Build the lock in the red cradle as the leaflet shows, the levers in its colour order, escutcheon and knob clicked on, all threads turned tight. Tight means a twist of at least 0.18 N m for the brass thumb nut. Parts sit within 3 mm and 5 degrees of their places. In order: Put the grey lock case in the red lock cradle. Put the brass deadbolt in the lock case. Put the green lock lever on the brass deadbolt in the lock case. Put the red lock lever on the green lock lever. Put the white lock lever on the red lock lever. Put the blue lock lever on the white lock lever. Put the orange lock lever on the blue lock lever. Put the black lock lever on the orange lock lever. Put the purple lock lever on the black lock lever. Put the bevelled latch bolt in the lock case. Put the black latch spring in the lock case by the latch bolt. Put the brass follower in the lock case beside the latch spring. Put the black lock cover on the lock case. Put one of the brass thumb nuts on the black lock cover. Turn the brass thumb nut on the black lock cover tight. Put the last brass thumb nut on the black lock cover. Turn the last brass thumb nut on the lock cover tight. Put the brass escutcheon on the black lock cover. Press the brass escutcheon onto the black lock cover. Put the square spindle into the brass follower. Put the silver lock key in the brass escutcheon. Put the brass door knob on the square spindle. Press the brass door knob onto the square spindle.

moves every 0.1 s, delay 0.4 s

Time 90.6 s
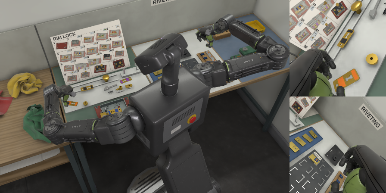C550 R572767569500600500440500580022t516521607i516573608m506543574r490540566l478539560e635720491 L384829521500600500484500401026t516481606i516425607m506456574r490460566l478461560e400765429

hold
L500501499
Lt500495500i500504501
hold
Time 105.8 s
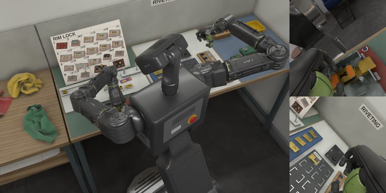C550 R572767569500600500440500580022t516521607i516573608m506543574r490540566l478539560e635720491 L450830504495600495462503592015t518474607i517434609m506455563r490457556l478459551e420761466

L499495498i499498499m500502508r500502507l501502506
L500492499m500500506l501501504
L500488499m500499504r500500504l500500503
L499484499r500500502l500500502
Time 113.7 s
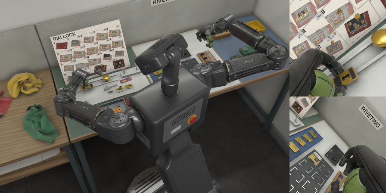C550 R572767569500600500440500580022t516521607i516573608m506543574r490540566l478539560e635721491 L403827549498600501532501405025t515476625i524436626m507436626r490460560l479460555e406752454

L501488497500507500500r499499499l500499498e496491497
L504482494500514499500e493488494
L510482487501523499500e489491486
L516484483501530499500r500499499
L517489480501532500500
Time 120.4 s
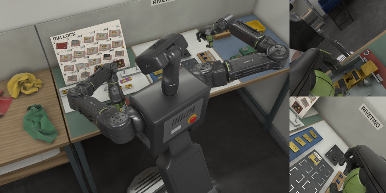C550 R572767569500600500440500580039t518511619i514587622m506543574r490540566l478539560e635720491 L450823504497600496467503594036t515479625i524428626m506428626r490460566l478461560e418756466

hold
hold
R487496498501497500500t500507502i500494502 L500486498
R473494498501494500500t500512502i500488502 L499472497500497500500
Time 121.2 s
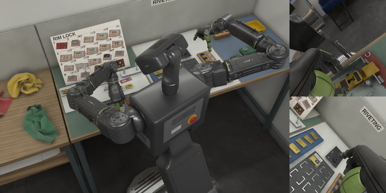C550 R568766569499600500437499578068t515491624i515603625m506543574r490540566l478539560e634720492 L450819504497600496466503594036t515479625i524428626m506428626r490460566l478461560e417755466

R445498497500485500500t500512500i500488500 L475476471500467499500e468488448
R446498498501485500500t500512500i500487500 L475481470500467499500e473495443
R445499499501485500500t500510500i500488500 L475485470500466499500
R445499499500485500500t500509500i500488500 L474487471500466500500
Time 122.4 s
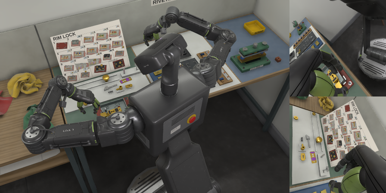C550 R494765567500600500402501520008t515530625i515562626m506543574r490540566l478539560e587743550 L421789471502600498403501474036t515479625i524428626m506428626r490460566l478461560e393738395

R460530499501485500500t500503499i500497499m500500499r500500499l500500499e460514502 L477487474500467501500
R469541500500485501500t500506499i501494499m500500497r500500497l500501498e470519498 L477487474500467501500
R479549501500485501500t500499500i500501500m500500501r500500501l500500501e476522496 L478486473500467500500
R486551500501486501500t500502500i500499500m499500500r500500501l501500500e480522495 L478486473500467500500
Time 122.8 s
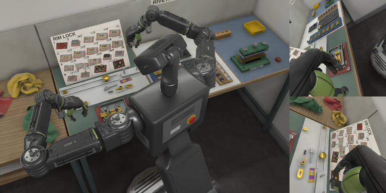C550 R473767566500600500400500498002t515533623i516557624m506543573r490540565l479539559e569745555 L412785461502600499424501435036t515479625i524428626m506428626r490460566l478461560e398736377

R492553500501486501500t500496502i499507502m500500502l500500502 L477486473500467501500
R495554500500487500500m500500501r500500501 L476486473499467501500e527500474
R497554500500489500500 L475486472499467500500e525501479
R499552501501490500500t500499500 L474485470499467500500e524498482
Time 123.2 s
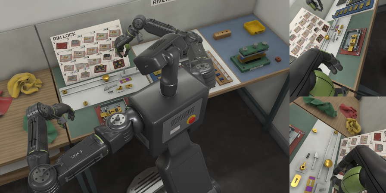C550 R460786566500600500403500475000t515535623i516555624m506544573r490540564l479539558e554752554 L401779449502600501465501406036t515479625i524428626m506428626r490460566l478461560e411733358

R501543501501494501500 L473484469499467500500e522498484
R501531500 L473485469499469500500e518497488
R501516500 L477486473500474501500
R502504500500500500500 L483489479500480501500
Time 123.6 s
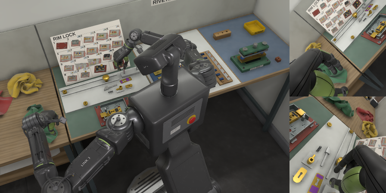C550 R458811566501600500409500458005t515532625i516560626m506544574r490540566l478539560e548762551 L390773436501600501516501401036t515479625i524428626m506428626r490460566l478461560e424733346

L491493489499489500500
L498497497499497500500
hold
hold
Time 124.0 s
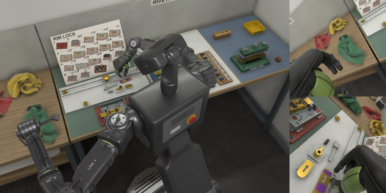C550 R458822566500600500411500454005t515532624i516561626m506544574r490540566l478539560e545768548 L378767423500600501558501419036t515479625i524428626m506428626r490460566l478461560e434731340

L502499500
hold
R502499500 L503499500
R502499501
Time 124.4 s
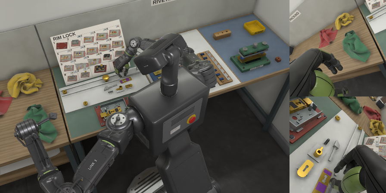C550 R458822566500600500411500454005t515532624i516561626m506544574r490540566l478539560e545767548 L377766422500600500561500421036t515479625i524428626m506428626r490460566l478461560e433730340

hold
hold
L502498500
hold
R502503499t500505500i501495500
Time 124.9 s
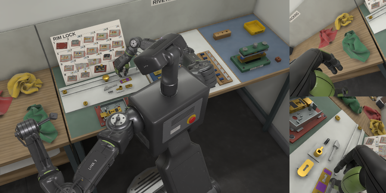C550 R458822566500600500411500454005t515532624i516561626m506544574r490540566l478539560e545767548 L377766422500600500561500420036t515479625i524428626m506428626r490460566l478461560e434730340

R504510498
R504516498t500505500i501494500
R503518499t500505500i500494500
R502514499t500504500i500495500
R502508499t500504500i500496499
Rt500502500
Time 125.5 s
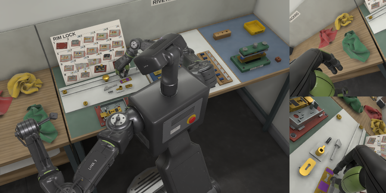C550 R459826566500600500411500454000t515537624i517556626m506544574r490540566l478539560e545769547 L378766422500600500561500420036t515479625i524428626m506428626r490460566l478461560e433730340

R501501500t500505498i501493498m500500499r500500499l501500499
Rt501511496i502487496m500500497r500500497l501500497
Rt501517493i503481492
Ri503482492m500500497r500500497
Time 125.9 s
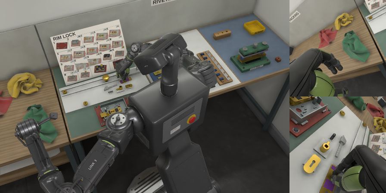C550 R459830565500600500411500454000t515540625i516552626m506544574r490540566l478539560e545771546 L378766422500600500561500420036t515479625i524428626m506428626r490460566l478461560e433730340

Rt500508497i501491497m500500497r500500497l501500497 L501499500
Rt500502499i499498499m500500497
Rm500500497r500500497l500500498
Rt501509497i502491497m500500497r500501498l500501499
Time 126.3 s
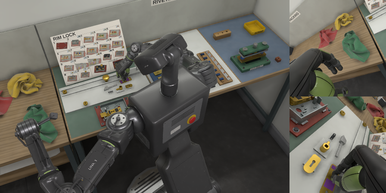C550 R459831565500600500411500454000t515541624i519550625m506544571r490540563l479539557e544771546 L378766422500600500561500420036t515479625i524428626m506428626r490460566l478461560e433730340

R504500500500501500500t501512496i502490496
R506500500t501514496i501489496r500501499l500501499
R509500500t502518493i502484493m500501498r500501498l500501499
R512500499t502518493m500501498l500501498
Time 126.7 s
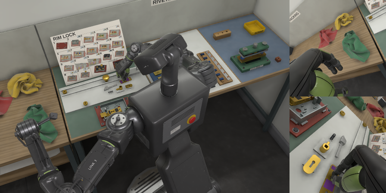C550 R459831565500600500411500454000t515539624i517550625m506544568r490540560l479539555e544771546 L377766422500600500561500420036t515479625i524428626m506428626r490460566l478461560e433730340

R514500499m500501498r499501498
R515500498t503517494m500500498r499501498l500501498
R515500498
R515500499r500501499
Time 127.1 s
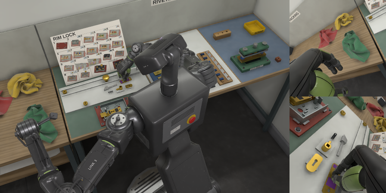C550 R462831565500600500411500455000t514542624i517550625m506545565r490542558l479541553e548772546 L378766422500600500561500420036t515479625i524428626m506428626r490460566l478461560e433730340

R516500499r500501499
R516500498t503512496i503486495
R515500499t502507498i502491497m500500502r500500501l501499501
R515500499m500500503r500499503l501499502
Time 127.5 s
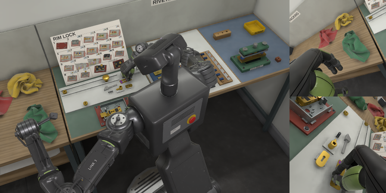C550 R468831565500600500411500455000t513542624i517551625m506545563r490542556l478542551e554772546 L378766422500600500561500420036t515479625i524428626m506428626r490460566l478461560e433730340

R513500499m500499504r500499504l501498503
R511500499r500499503l500499503
R507500500t502504499i500494498
Rt501503499i500497499m500500501
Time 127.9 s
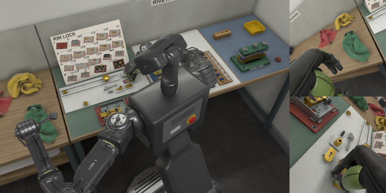C550 R474831564500600500411500455000t514542624i518551626m506545565r490542557l479541552e561772546 L378766422500600500561500420036t515479625i524428626m506428626r490460566l478461560e433730340

R501497500t501502499m500500502r500500501l501500501
R501494500r500499502
R501490500t501501499i500500499m500500502l501500501
R501488499t501492500i499511502m500500503r500500502l500500502
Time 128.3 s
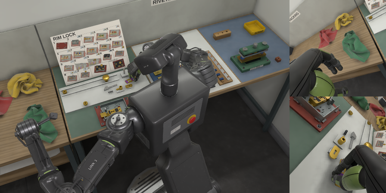C550 R476831564500600500411500455000t514541625i517551625m506544567r490541560l478540555e563772546 L378766422500600500561500420036t515479625i524428626m506428626r490460566l478461560e433730340

R501487499t501481500i498525502m500500504r500499503l500499503
R501487500t501479500i498527501m500500504r500499503
R502490500i499518498r500500502l500499503
Rt500493500r500500502
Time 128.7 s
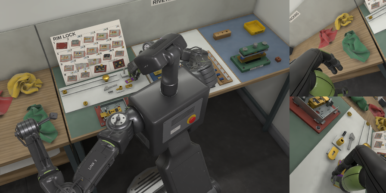C550 R476828564500600500411500455000t514539625i517550625m506544570r490541562l479540556e564771546 L377766422500600500561500420036t515479625i524428626m506428626r490460566l478461560e433730340

hold
hold
hold
R498503507t500501500i499499500
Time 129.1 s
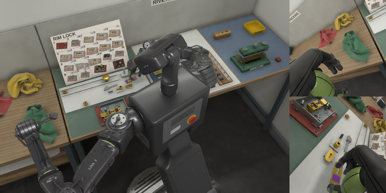C550 R477824564500600500411500455026t515518625i515575626m506544574r490540565l479539559e564770547 L378766422500600500561500420036t515479625i524428626m506428626r490460566l478461560e433730340

R496508514501500499500
R496513513501500498500i500499500e485500502
R498516508501500498500
R500512503
R501505501
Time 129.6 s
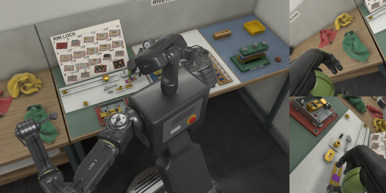C550 R476825567500600500411500455027t515518625i515576625m506544574r490540566l478539560e561770547 L378766422500600500561500420036t515479625i524428626m506428626r490460566l478461560e433730340

R502503500
R502504500
Ri499501500
hold
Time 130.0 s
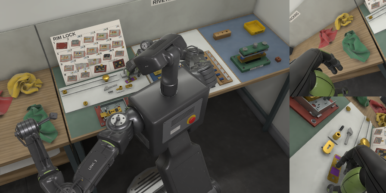C550 R474831570502600501411503455026t515518625i515575625m506544574r490540566l478539560e558771547 L377766422500600500561500420036t515479625i524428626m506428626r490460566l478461560e433731340

hold
R505503501i499502501
R508503502
R512504502
R516504502
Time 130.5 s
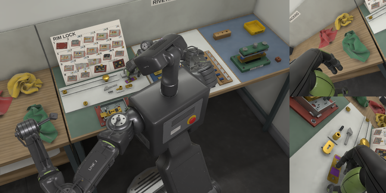C550 R474831569501600501411502455026t515518625i515574625m506544574r490540566l478539560e558771547 L378766422500600500561500420036t515479625i524428626m506428626r490460566l478461560e433731340

R518504500i501496500
R517504496i501493500
R516503492i502491500
R514503489i502490499
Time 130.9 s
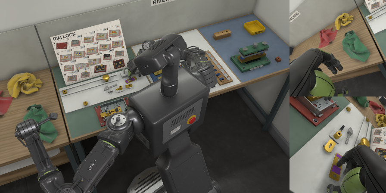C550 R477831570501600501411501455029t515518625i514580626m506544574r490540566l478539560e560771547 L378766422500600500561500420036t515479625i524428626m506428626r490460566l478461560e433731340

R511503489
R508503491i503492499
R506503494i502493499
R505502497
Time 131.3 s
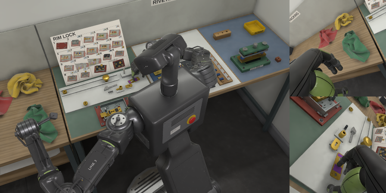C550 R483831568501600501410502455028t515518625i514578626m506544574r490540566l478539560e568771547 L378766422500600500561500420036t515479625i524428626m506428626r490460566l478461560e433731340

R504499498i501496500
R504495499
R503491499i501499500
R501488500i500502501
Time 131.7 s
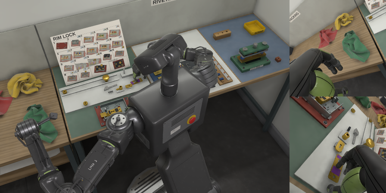C550 R484831566501600501410502456025t515518625i515573625m506544574r490540566l478539560e570771546 L377766422500600500561500420036t515479625i524428626m506428626r490460566l478461560e433731340

R501487500i499504501
R501487499
R501492499i499502500
hold
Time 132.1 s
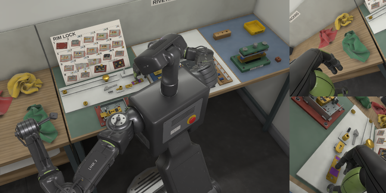C550 R485829566502600501411503455024t515518625i516571625m506544574r490540566l478539560e571770546 L378766422500600500561500420036t515479625i524428626m506428626r490460566l478461560e433731340

hold
hold
hold
hold
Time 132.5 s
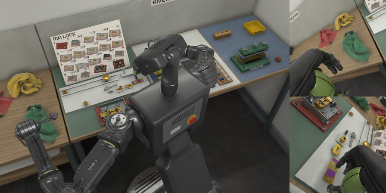C550 R485825566502600501411503455026t515518625i515575626m506544574r490540566l478539560e571769547 L378766422500600500561500420036t515479625i524428626m506428626r490460566l478461560e433731340

hold
hold
Rt500499500i500502500
Rt500493501i500510501
Rt500482501i500520501
Rt500474499i500526498
Rt500476498i500521497
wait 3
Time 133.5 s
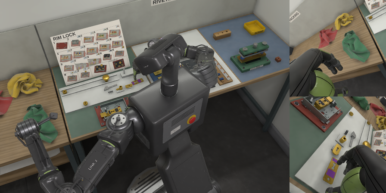C550 R485825566502600501411503455044t515507626i515590627m506544574r490540566l478539560e571769547 L378766422500600500561500420036t515479625i524428626m506428626r490460566l478461560e433731340

hold
R500498500500506500500t500511501i500484500
R499496499500513501500t500516501i500483499
R499496499500521501500t500515499i500485496e514495499
R499497498500527501500t500510494i501486483
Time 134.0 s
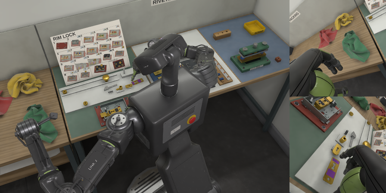C550 R485825566502600501411503455072t515488623i515605624m506544574r490540566l478539560e571769547 L378766422500600500561500420036t515479625i524428626m506428626r490460566l478461560e433731340

R497497498500529501500t500511487i501488485
R497498497499529501500t501511484i501491488
R497499498499530501500t501510488
R496499498500531501500t499502497i500498499r500500499l501500499
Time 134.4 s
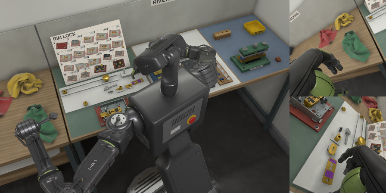C550 R484824565502600501404502473049t515502624i515588623m506544574r490540566l478539560e575768547 L378766422500600500561500420036t515479625i524428626m506428626r490460566l478461560e433731340

R496499498500531501500t500503500i501495499m500500498r500501498l501500498
R497500498500530501500t500502498i500499500m500500501r500501500l501500500
R497502499500530501500t501506496i500497499m500500499r500500499l500500499
R497502500501531501500t500500498i499503501m500500501r500500501l500500501
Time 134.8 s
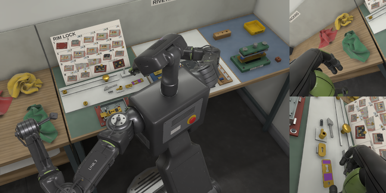C550 R482823565502600499401502517029t516516609i516576607m506544574r490540566l478539560e579768545 L378766422500600500561500420036t515479625i524428626m506428626r490460566l478461560e433731340

R498503499501530501500t500499500
R499504499500528500500
R500505499500522500500i500501500
R501506500501515500500
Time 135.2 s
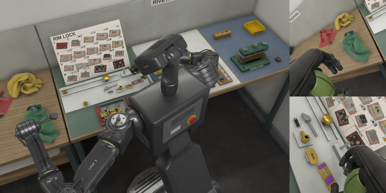C550 R481824564500600499419501559024t516519607i517573607m506544574r490541565l479539559e577773543 L378766422500600500561500420036t515479625i524428626m506428626r490460566l478461560e433731340

R501504500500507500500
R501501500500502500500
hold
hold
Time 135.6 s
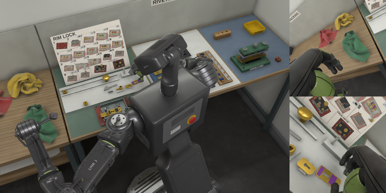C550 R480826563499600500449500586026t516518607i516575608m506544574r490541566l479539560e570781540 L378766422500600500561500420036t515479625i524428626m506428626r490460566l478461560e433731340

R502505500
R502511500499500500500
R502515501
R502515501499500499500
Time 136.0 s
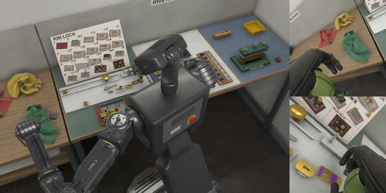C550 R480827563499600500455500589026t516518607i516575608m506544574r490541566l479539560e569782539 L378766422500600500561500420036t515479625i524428626m506428626r490460566l478461560e433731340

R502513500
R501509499t501505500i501495500
R501505499e501499501
R501501500i500495500
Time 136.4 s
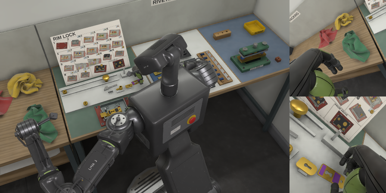C550 R480832564500600499455501589026t516518607i516575608m506544574r490541566l479539560e569784538 L378766422500600500561500420036t515479625i524428626m506428626r490460566l478461560e433731340

Ri500495501
Ri500495501
Rt500502500i501495500
R502500499t500503500i501495500
